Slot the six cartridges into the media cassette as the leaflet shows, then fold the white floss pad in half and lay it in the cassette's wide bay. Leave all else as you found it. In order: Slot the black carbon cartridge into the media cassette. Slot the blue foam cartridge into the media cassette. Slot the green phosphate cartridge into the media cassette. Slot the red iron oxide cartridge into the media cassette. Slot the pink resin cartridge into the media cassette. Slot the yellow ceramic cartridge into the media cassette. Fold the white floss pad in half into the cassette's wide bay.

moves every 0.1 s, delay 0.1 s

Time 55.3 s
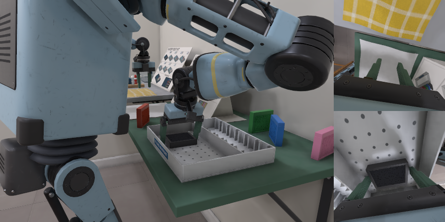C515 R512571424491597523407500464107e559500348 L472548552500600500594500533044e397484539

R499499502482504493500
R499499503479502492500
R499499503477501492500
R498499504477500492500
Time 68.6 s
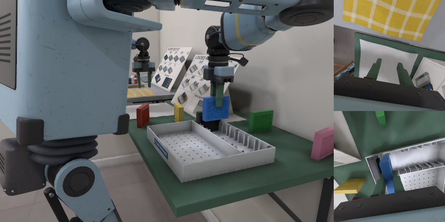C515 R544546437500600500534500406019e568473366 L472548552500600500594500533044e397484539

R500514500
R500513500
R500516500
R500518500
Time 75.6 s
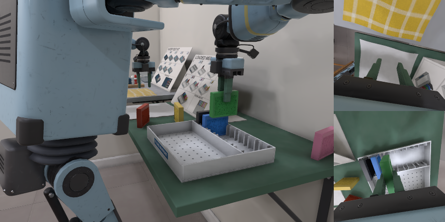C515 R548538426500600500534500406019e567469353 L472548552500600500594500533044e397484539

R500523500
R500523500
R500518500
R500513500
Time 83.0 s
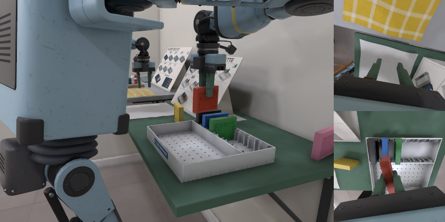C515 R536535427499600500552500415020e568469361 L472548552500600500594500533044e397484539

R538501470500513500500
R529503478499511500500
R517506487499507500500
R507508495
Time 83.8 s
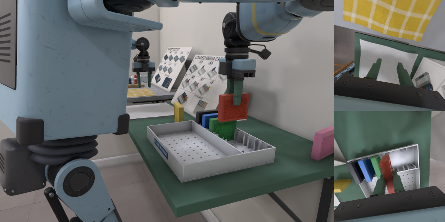C515 R552538415500600500534500406020e564469340 L472548552500600500594500533044e397484539

R500509500
R500518501e501503503
R500523501e502503504
R501522501e501506504
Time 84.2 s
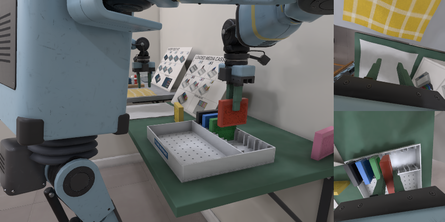C515 R552543415500600500534500406020e564470341 L472548552500600500594500533044e397484539

R500519500
R500513500
R500514500
R500516500
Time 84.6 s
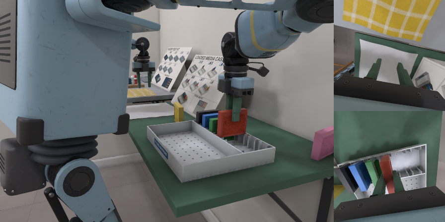C515 R552551415500600500534500406020e564473343 L472548552500600500594500533044e397484539

R500517500
R500517500
R500513500
R500508500
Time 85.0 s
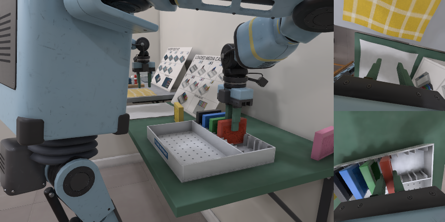C515 R552559415500600500534500406020e564476344 L472548552500600500594500533044e397484539

hold
hold
hold
R500501500501500500524
R500499500
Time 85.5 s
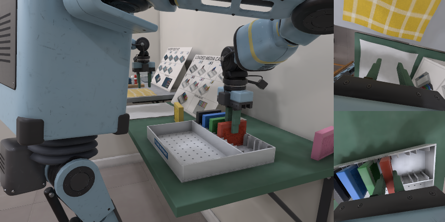C515 R552560415500600500534499406020e564477345 L472548552500600500594500533044e397484539

R500492500
R500482500
R502470499
R508462497
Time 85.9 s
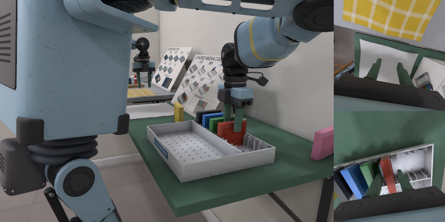C515 R552556415500600500534500406044e564475343 L472548552500600500594500533044e397484539

R526469492499498500500
R543481488499495500500
R552491486500494501500
R555498484500494501500e497494491
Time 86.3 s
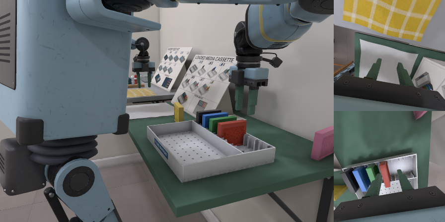C515 R563543412500600500538500407044e563470337 L472548552500600500594500533044e397484539

R556500484500494500500
R556500485500495499500
R556500485500495499500
R554501484500494499500
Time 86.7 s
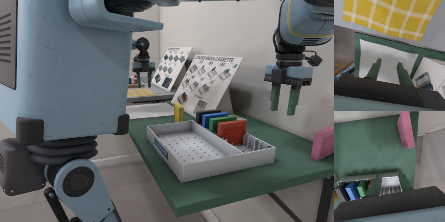C515 R587543404499600500545500411044e562469334 L472548552500600500594500533044e397484539

R548502486500495499500
R540504489501496499500
R524509494500497499500
R509513498
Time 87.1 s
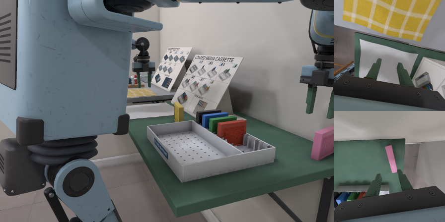C515 R608544397500600500552501415044e563470338 L472548552500600500594500533044e397484539

R502510500
R500505500
hold
hold
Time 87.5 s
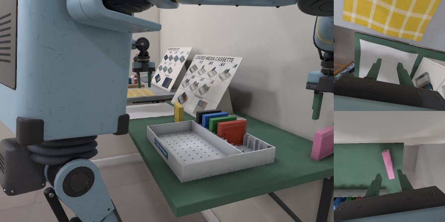C515 R611548397500600500553500415044e564471340 L472548552500600500594500533044e397484539

hold
R497507497
R494514494500499500500
R495522495e499503499
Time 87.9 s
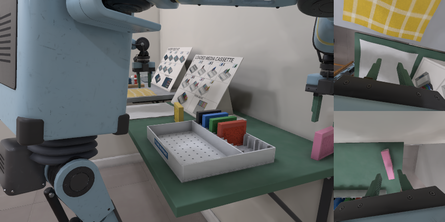C515 R610549396500600500553500415044e563472339 L472548552500600500594500533044e397484539

R498526498e501505505
R500523500
R500518500
R500509500
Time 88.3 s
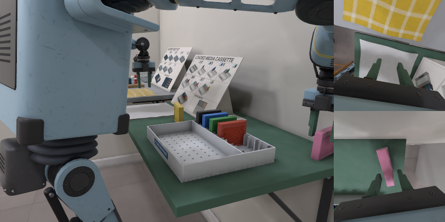C515 R609560395500600500554500416044e564474340 L472548552500600500594500533044e397484539

hold
R500500500
hold
R500500500500500500460
R500500500500500500460
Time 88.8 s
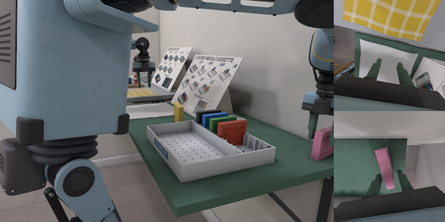C515 R609561395500600500554500416044e564475341 L472548552500600500594500533044e397484539

R500500500500500500465
hold
R500498500
R500491500
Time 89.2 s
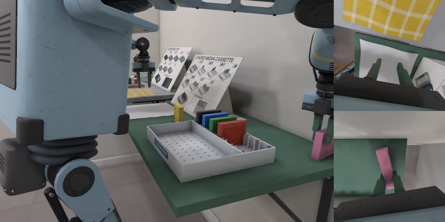C515 R609561395500600500554500416020e564475341 L472548552500600500594500533044e397484539

R500480500
R500466500
R498455499
R489451501500501501500
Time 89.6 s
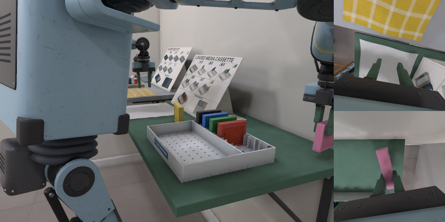C515 R609553395500600500554500416020e563472338 L472548552500600500594500533044e397484539

R477455502500502501500
R460472504500504500500
R446491505500506500500
R440500505499507501500
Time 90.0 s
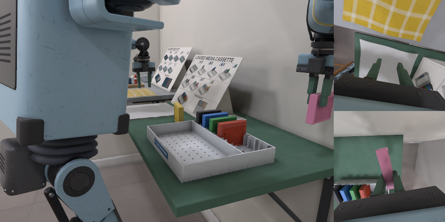C515 R599535396501600500551500414020e560467331 L472548552500600500594500533044e397484539

R439502505499507501500
R439502506500507501500
R440502506500506501500
R444502506500506501500e501498501
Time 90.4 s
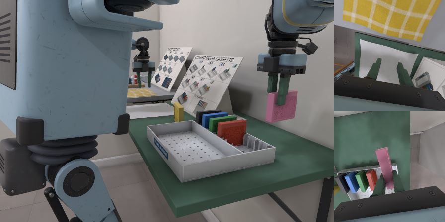C515 R573535399501600500541499409020e557467325 L472548552500600500594500533044e397484539

R452503505500505501500
R467506503500503501500
R482509502500502501500
R493508501
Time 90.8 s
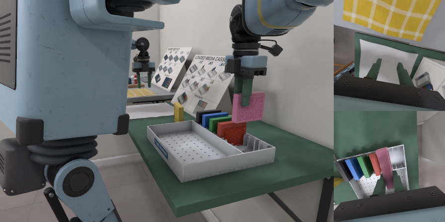C515 R552536401501600500535500406020e558467326 L472548552500600500594500533044e397484539

R499505500
hold
hold
hold
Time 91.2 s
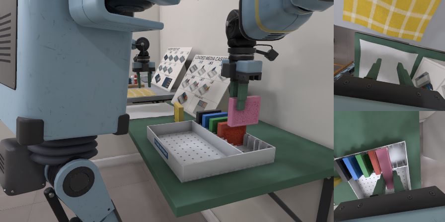C515 R551538402500600500534500406020e558468327 L472548552500600500594500533044e397484539

R499509500
R499518501
R499523501
R499523501
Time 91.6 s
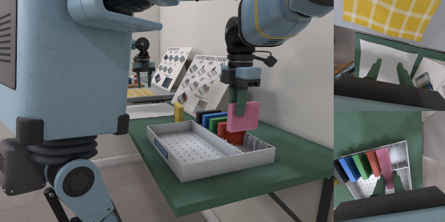C515 R550544402500600500534500406020e558469328 L472548552500600500594500533044e397484539

R499518500
R500513500
R500513500
R500516500
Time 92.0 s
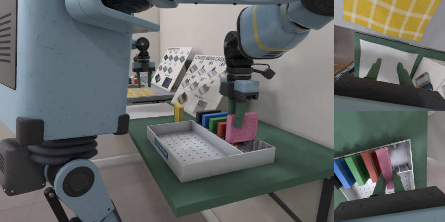C515 R550551402500600500534500406020e559472329 L472548552500600500594500533044e397484539

R500518500
R500517500
R500513500
R500508500
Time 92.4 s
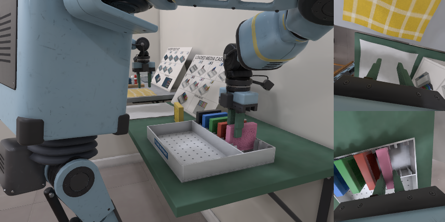C515 R550559402500600500534500406020e560474331 L472548552500600500594500533044e397484539

R500503500
hold
hold
R500501500500500500525
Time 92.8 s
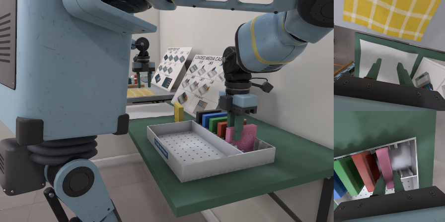C515 R550560402500600500534500406020e560475332 L472548552500600500594500533044e397484539

R500499500
R500492500
R500483500
R499471502
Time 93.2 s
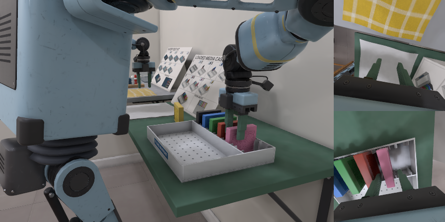C515 R550558402500600500534500406045e560475331 L472548552500600500594500533044e397484539

R496462506500502501500e500487498
R490468518500512501500e507490515
R483480531499524500500
R478492542499531500500
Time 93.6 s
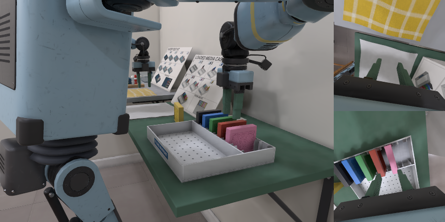C515 R547544408500600500521500402045e561470332 L472547552500600500594500533044e397484539

R476497548500534500500
R474500549500535500500
R474500549500536501500e506508561
R474500549500536501500e501507559
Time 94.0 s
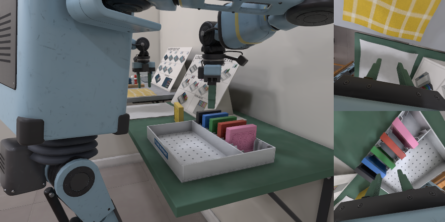C515 R536543429500600499470499405045e567474357 L472548552500600500594500533044e397484539

R474499549501535500500e496508558
R474500548501535500500e491509556
R474500548500535500500
R474499549500535500500
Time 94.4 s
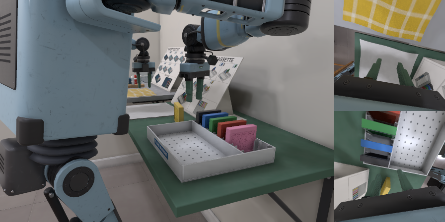C515 R525543451500600500425500434045e566477383 L472548552500600500594500533044e397484539

R475501548500535500500
R478502543500532500500
R482504535501526500500
R489509520501515500500
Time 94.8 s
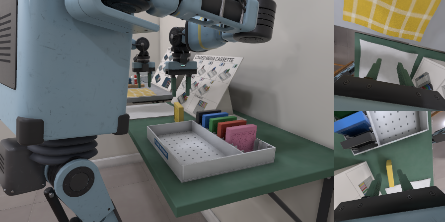C515 R515543471500600499402500478045e558481405 L472548552500600500594500533044e397484539

R496513507
R500510501
R501505500
hold
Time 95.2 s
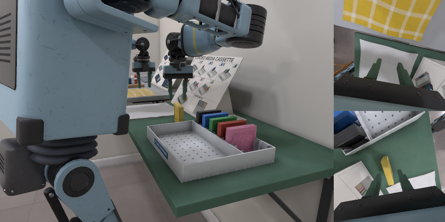C515 R513548474500600500401500486045e554484410 L472548552500600500594500533044e397484539

hold
hold
R503506505500499500500
R505513509500497500500
R503521508500497500500
